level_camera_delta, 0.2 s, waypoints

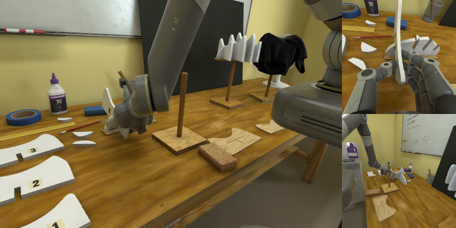R -142 296 631, -40 60 70, 82 -10 56, 4, tips 0 -17 175, 30 10 177, 0 10 177, -30 9 178. Camera 359, 2 37 93, 100 -6 0

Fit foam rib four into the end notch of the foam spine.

R499498502496500497496t500511496i500493497m500495498r500493497
